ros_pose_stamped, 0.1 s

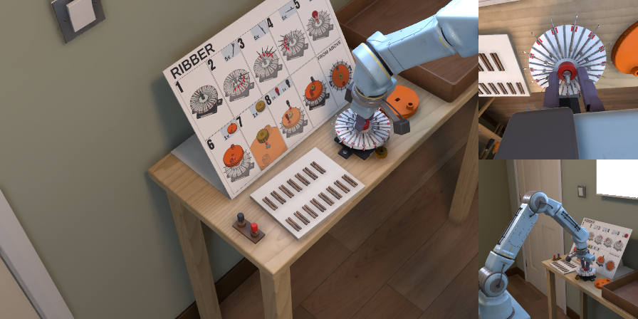R 590 8 824, 14 1 -99, 12 -99 0, 27. Camera 4 796 1887, 51 -40 -77, -69 -72 -8
pose: {position: {x: 0.5904, y: 0.0081, z: 0.8236}, orientation: {x: -0.996, y: -0.059, z: -0.071, w: 0.002}}
gripper: {position: 0.0267}

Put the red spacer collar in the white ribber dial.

pose: {position: {x: 0.5914, y: 0.0081, z: 0.8226}, orientation: {x: -0.996, y: -0.059, z: -0.071, w: 0.002}}
gripper: {position: 0.0291}
